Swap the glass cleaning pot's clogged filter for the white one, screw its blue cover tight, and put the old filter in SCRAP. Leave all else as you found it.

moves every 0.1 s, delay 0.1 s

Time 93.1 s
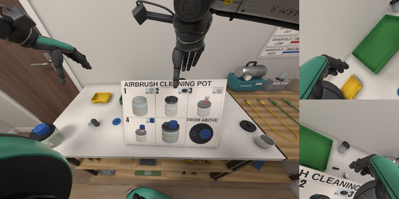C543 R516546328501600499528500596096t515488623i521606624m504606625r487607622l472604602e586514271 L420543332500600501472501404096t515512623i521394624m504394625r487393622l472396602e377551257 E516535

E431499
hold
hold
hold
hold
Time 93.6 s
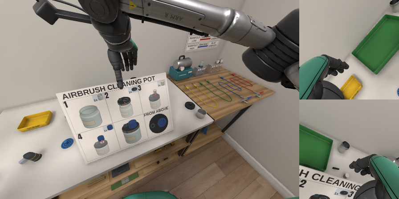C543 R478546327501600500491500600096t515488623i521606624m504606625r487607622l472604602e564514299 L387543295500600501509501400096t515512623i521394624m504394625r487393622l472396602e375551210 E494534

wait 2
R501499501
R508495509501504500500
R516491519503508500500
R524486528504512500500
R529484534504514499500
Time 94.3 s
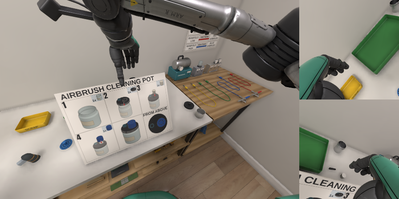C543 R482543332501600502498498600096t515488623i521606624m504606625r487607622l472604602e566513299 L387543295500600501509501400096t515512623i521394624m504394625r487393622l472396602e375551209 E494534

R532482538505515499500
R532482538506515499500
R532482538506515499500
R531482537505515499500
R526485530504512499500
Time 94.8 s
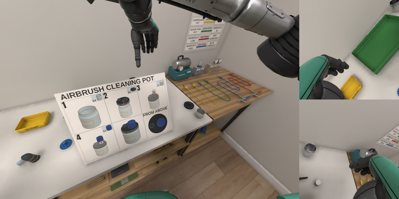C543 R498534352504599510524489597096t515488623i521606624m504606625r487607622l472604602e570510297 L387543295500600501509501400096t515512623i521394624m504394625r487393622l472396602e375551209 E494534

R519490522503509500500
R510494511502505500500
R503498504
hold
hold
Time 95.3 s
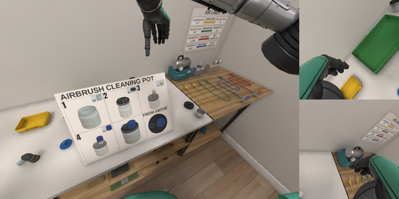C543 R505531360506599513534486593096t515488623i521606624m504606625r487607622l472604602e569509297 L387543295500600501509501400096t515512623i521394624m504394625r487393622l472396602e375551209 E494534

E502501
E519507
E548517
E581529
E602537
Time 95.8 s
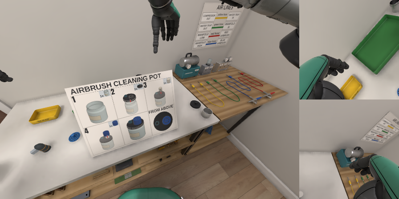C545 R517530359507599512543486589096t515488623i521606624m504606625r487607622l472604602e576508290 L394542306500600501499501400096t515512623i521394624m504394625r487393622l472396602e374550222 E500536

E604538
E583530
E551519
hold
hold
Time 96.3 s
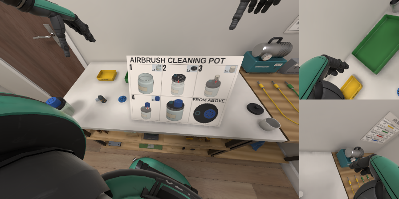C553 R572527341511599508577486562096t515488623i521606624m504606625r487607622l472604602e595505254 L437539346500600500457501410096t515512623i521394624m504394625r487393622l472396602e383547278 E525546

hold
hold
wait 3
R498499500501500501500
R495500501502500503500
R491501502503501506500e501499498
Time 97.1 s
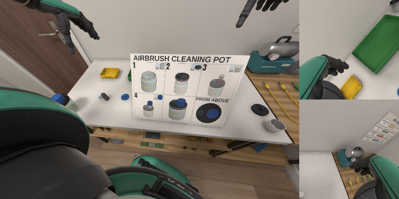C554 R572527341511599509578486562096t515488623i521606624m504606625r487607622l472604602e596505253 L438539346500600500456501410096t515512623i521394624m504394625r487393622l472396602e384547280 E526546

R486501503504501509500e500497498
R482501503505502512500e499496499
R477502503506502515500e500496498
R473501503506503518500e500495497
R469499502506504522500e501497497
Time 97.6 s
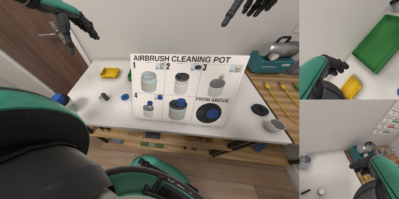C554 R561528343488598518582499558096t515488623i521606624m504606625r487607622l472604602e596503252 L438539347500600500456501410096t515512623i521394624m504394625r487393622l472396602e384547280 E526546

R464498501506506526500e501497497
R460496500506508529500e500493496
R457494498504510532500e499493497
R454491495502511535500e499493497
R453488493499513538500e500494496
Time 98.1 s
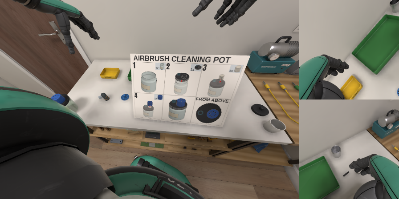C554 R538525343445578532580538546096t515488623i521606624m504606625r487607622l472604602e595501251 L438539346500600500456501410096t515512623i521394624m504394625r487393622l472396602e384547280 E526546

R452485491496515541500e499492496
R453481489492517543500e500492494
R454477487488519545500e500492494
R456474486484521547500e500492494
R459472485479522548500e500492494
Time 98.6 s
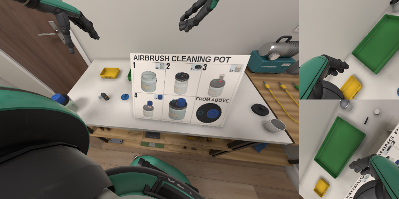C554 R513514338417529548540591514096t515488623i521606624m504606625r487607622l472604602e595496248 L438539346500600500456501410096t515512623i521394624m504394625r487393622l472396602e384547280 E526546

R463471485474523549500e501493493
R467469485470523549500e500493494
R471468486466523549500e500492493
R475469487462522549500e500492493
R479470488458521549500e500493493
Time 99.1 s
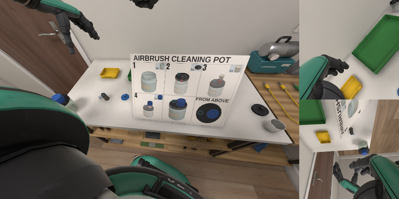C554 R498499333433498574462587468096t515488623i521606624m504606625r487607622l472604602e594493245 L438539347500600500456501410096t515512623i521394624m504394625r487393622l472396602e384547280 E526546

R483471489455520549500e500494493
R487472491454518548500e500494493
R491474493453517548500
R494476495451516547500
R497478498451515547500
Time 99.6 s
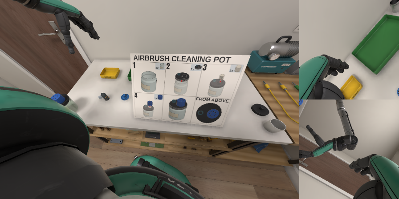C554 R491485329458521588409491459096t515488623i521606624m504606625r487607622l472604602e594488241 L438539346500600500456501410096t515512623i521394624m504394625r487393622l472396602e384547280 E526546

R499481500452514546500
R502484502454513545500
R505487504455513544500
R508490505457513543500e500495493
R510492506460513541500e499494493
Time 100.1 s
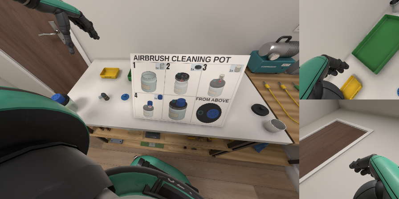C554 R492478330445552565455416530096t515488623i521606624m504606625r487607622l472604602e593484237 L438539346500600500456501410096t515512623i521394624m504394625r487393622l472396602e384547280 E526546

R511495506463513539500e499494493
R513499507466513537500e499495494
R514502507469513535500e499495494
R514504507472513533500e498495494
R514505506474513530500e498495494
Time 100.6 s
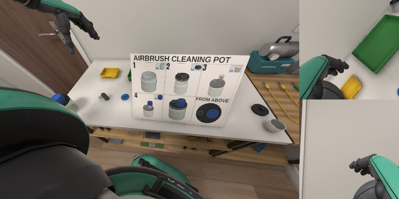C554 R498477333425543550520442579096t515488623i521606624m504606625r487607622l472604602e593482234 L438539347500600500456501410096t515512623i521394624m504394625r487393622l472396602e384547280 E526546

R514508505477512527500e498496495
R513508503480511523500e498495495
R512509502483510520500e499496496
R511507502486509517500e499497496
R509507501488508513500e499498497
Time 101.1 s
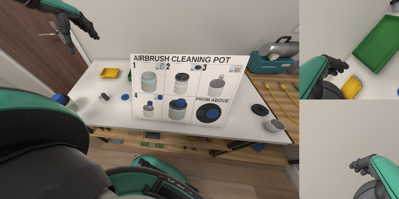C554 R504481335420529553550482585096t515488623i521606624m504606625r487607622l472604602e593480232 L438539347500600500456501410096t515512623i521394624m504394625r487393622l472396602e384547280 E526546

R507506501491506510500e499498498
R504504500494505507500
R502503500497503504500
hold
hold
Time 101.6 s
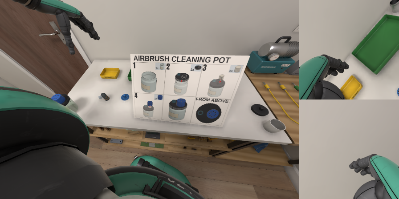C554 R507483335421524557558500581096t515488623i521606624m504606625r487607622l472604602e592480231 L438539347500600500456501410096t515512623i521394624m504394625r487393622l472396602e384547280 E526546

hold
B499502503
B498507510
B495515522
L497500500 B492523534
B489530545
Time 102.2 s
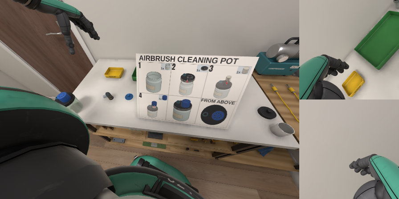C554 R507483335421524557558500581096t515488623i521606624m504606625r487607622l472604602e591480231 L438539347500600500456500410096t515512623i521394624m504394625r487393622l472396602e383547280 E526546

B486536553
B484540560
B483543565
B482545568
B482545568
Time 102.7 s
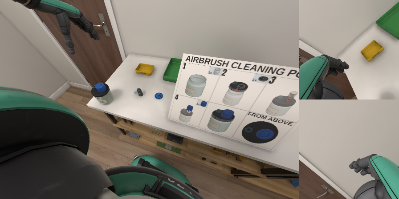C554 R506483335421524557558500581096t515488623i521606624m504606625r487607622l472604602e595480228 L438539346500600500456501410096t515512623i521394624m504394625r487393622l472396602e388547282 E526546

R499499499 B483543565
B485540560
B486537554
B489531545
B491523535
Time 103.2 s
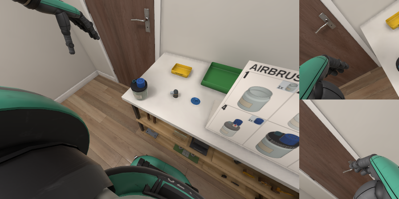C554 R506483335421525557558499581096t515488623i521606624m504606625r487607622l472604602e595480229 L439539346501600500456501410096t515512623i521394624m504394625r487393622l472396602e387547281 E526546

B495515523
B497507511
hold
hold
hold
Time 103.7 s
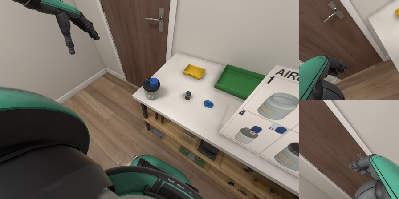C554 R507483335421524557558500581096t515488623i521606624m504606625r487607622l472604602e592480231 L439539346500600501456501410096t515512623i521394624m504394625r487393622l472396602e384547280 E526546

R498500500499500500500
R498500500
hold
hold
hold
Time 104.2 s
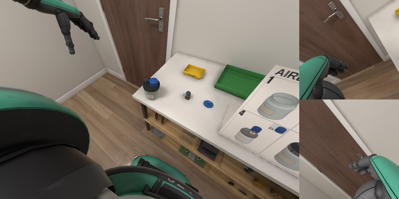C554 R507483335421525556558500581096t515488623i521606624m504606625r487607622l472604602e592480231 L439539346501600500456501410096t515512623i521394624m504394625r487393622l472396602e384547280 E526546

R500506501e513527521 L500505500e503510505
R500515502e523561543 L500514501e508525511
R503526505499500500500e522585555 L501524503499500500500e511538515
R504528505e512590553 L502528503e513543516
R502527503e502587550 L501527501e513543516
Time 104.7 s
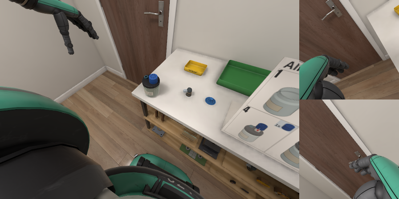C555 R506484333421526556558501581096t515488623i521606624m504606625r487607622l472604602e598493242 L437540344501600500456500410096t515512623i521394624m504394625r487393622l472396602e385550280 E526546

R499521498e492581546 L500521499e512539516
R497512496e483571542 L499513497e511530517
R498502496e479553533 L498504497501500500500e508518513
Re485528518 L499499498e504506506
R499497497 Le501500501
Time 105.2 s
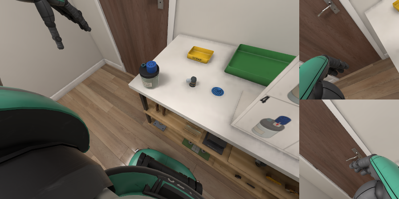C558 R503479328421525556558501582096t515488623i521606624m504606625r487607622l472604602e591518259 L434535338501600501457501410096t515512623i521394624m504394625r487393622l472396602e389555282 E526546

hold
R500501499
hold
Lr500502500
Li501500500m501500500r500520501l501508504
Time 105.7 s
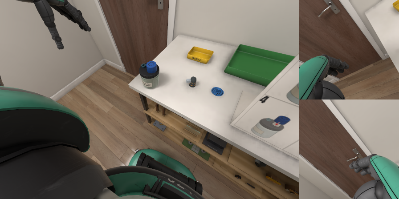C557 R503479328421525556558500582096t515488623i521606624m504606625r487607622l472604602e590521261 L434535339500600501457501410096t515512623i521394624m504394625r487393622l472396602e389556283 E526546

Li502500500r501551487l503537506
Li502500500m502500500r502561457l507561486
Lr502539448l506551460
Lr502513465l504524457
Lr501501488l500503472
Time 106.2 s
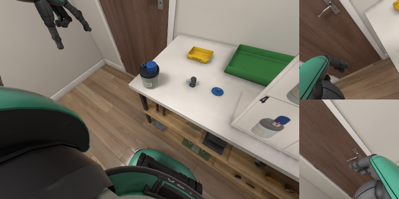C557 R503479328421525556558501582096t515488623i521606624m504606625r487607622l472604602e590521261 L434535339500600501457501410096t515512623i523394624m506394625r490460572l479462571e389556283 E526546

Ll500500492
R500501499r500499500l500499501 L502500500500501500500t500498501i500506501m500503500r500499496l500499496
R500509499t500505502i500497501m500498500 L509503498500508500500t500492501i500511501m500508500e497497496
R501519500t500501500i500499500r500499500 L518508496500516500500t500489501i501514500m500512500e493494491
R502530500t500507502i500496501m500497500 L529512493500525500500t500487501i501512500m500512500e493494492
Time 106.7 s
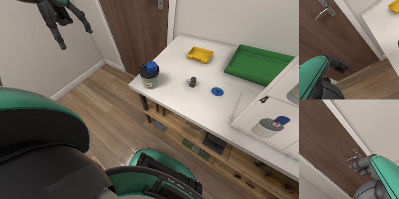C557 R503482328421525556558501582096t515490624i521604625m504605625r488606622l472603603e590522261 L437536338500600500450501413090t515507624i523404625m506400625r490459566l479461560e389555282 E526546

R503536499t500499500i500501500m500499500 L535515492500531500500t500488500i500511500m500512500e497495498
R503539499m500501500 L538515492500533499500t500489500i500506500m500511500
R503539499m500501500 L537515492499534499500t500496500i500504500m500505500
R503540499 L534513493499534499500i500501500m500501500
R502539499e509524489 L531511495500534499500t500491500i500505500m500503500r500500499l500500499
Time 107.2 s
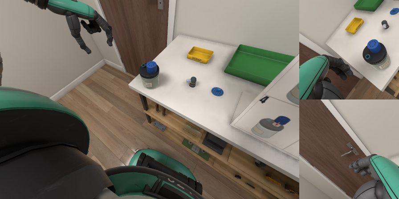C557 R504502327421525556558501582096t515490624i521605625m504605625r488605622l472603603e596537257 L456544334500600500410500457061t515492625i524417625m506415625r490459566l479461560e387549283 E526546

R503539499e509523488 L527508496500534499500t500499500i500501500m500502500r500501500l500501500
R502539499501500500500e508523488 L525506497500534499500t500495500i500502500m500504500
R503541499e507524487 L523506498500534499500t500502500i500498500m501500500
R503539499 L521504500500533499500m500499500
R503539498 L519503501500533499500m500499500e517423509
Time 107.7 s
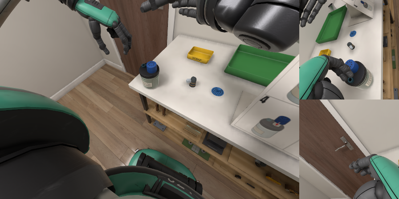C557 R505520327421524556558500582096t515489624i521605625m504605625r488605622l472603603e599546252 L468548332500600500401500510055t515488625i524419625m507418625r490460566l478461560e386531286 E526546

R503539499 L519502501500533499500e527439516
R502540499 L520502501500534499500e533457522
R502540500 L519502502500533499500
R503539499e503520484 L518502502499533500500
R503539499e502518484 L518500501500534500500
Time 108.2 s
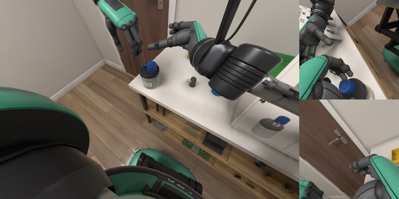C557 R507543326421524556558500582096t515489624i521604625m504605625r488605622l472603603e601560242 L479549333500600500427500568057t515489625i524418625m506417625r490460566l478461560e403499297 E526546

R503539498e501518483 L518500501500534500500
R503539499e500519483 L517501501500534499500e536496523
R503539499e499518483 L517501501500533500500e534505524
R502540500e498518484 L517501501500533500500e534508522
R499536501e495517488 L518501502500533500500
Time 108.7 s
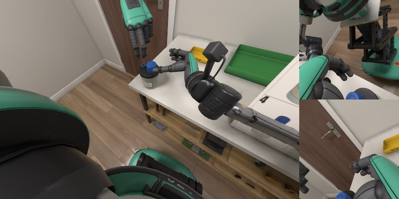C557 R508563326421524556557500582096t515489624i521604625m504605625r488605622l472603603e601570234 L488549334500600500479500598057t515489625i524418625m506417625r490460566l478461560e422497308 E526546

R496533503e492516492 L518502502500533500500e536503515
R491526506 L517505501500532500500e533507514
R488520508 L515510501500529500500e528508511
R488514508 L509515500500518500500
R491511505 L503516500
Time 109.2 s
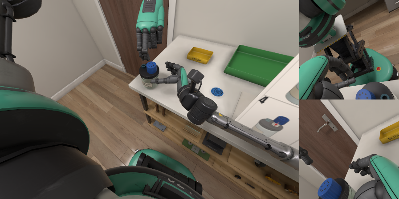C557 R504576329421524556557500582096t515489624i521604625m504605625r488605622l472603603e596576233 L496554334500600500529500596057t515489625i524418625m506417625r490460566l478461560e437501315 E526546

R495505503 L499511500501501500500
hold
hold
hold
hold
hold
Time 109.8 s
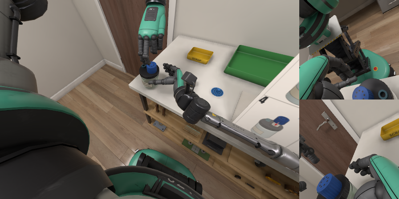C557 R502578330421524556558500582096t515489624i521604625m504605625r488605622l472603603e594577234 L496556335500600500530499595057t515489625i524418625m506417625r490460566l478461560e437502315 E526546

L499499499
hold
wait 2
R497502502
R493505504500500499500
R488507507
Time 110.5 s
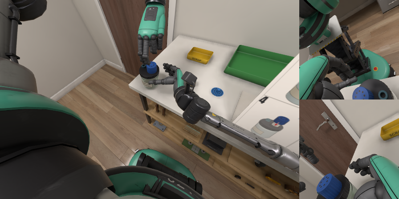C557 R502578330421524556558500582096t515489624i521604625m504605625r488605622l472603603e594578234 L495556334500600500530499596057t515489625i524418625m506417625r490460566l478461560e437501315 E526546

R486508509
R485507509e487504511
R486506509
R487504510
R487504509 L500499500
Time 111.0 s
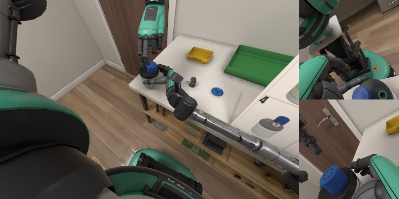C557 R495581335421525556557499582096t515489624i521604625m504605625r488605622l472603603e586580240 L495556334500600500530499596057t515489625i524418625m506417625r490460566l478461560e437501315 E526546

R490502507
R493502505
R496501502
hold
hold
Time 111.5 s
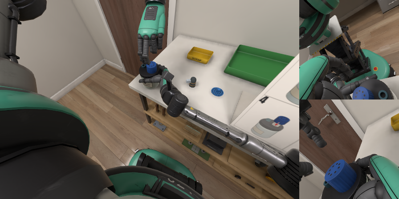C557 R491583338421525556558499582096t515489623i521605624m504605625r488605622l472603603e583581241 L495556334500600500530499596057t515489625i524418625m506417625r490460566l478461560e437501315 E526546

Rt500503501i500498501m500495500r500495500l500498501 L501504500
L502510501
Ri500499500m500495500r500495500 L503515501499500501500
Rt501500500m500495500r500495500 L503517501
Rm500495500r500495500 L502516501
